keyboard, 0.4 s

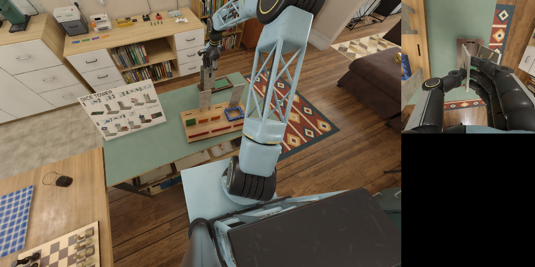R 68 617 873, -5 99 13, -38 -14 92, 0, tips 0 -14 174, 30 9 178, 0 9 177, -30 9 177. Camera 844, 0 87 49, 100 0 0

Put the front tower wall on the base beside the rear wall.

> f10 s1 thumb 0 0 1 index 0 -1 -1 middle 0 -1 0
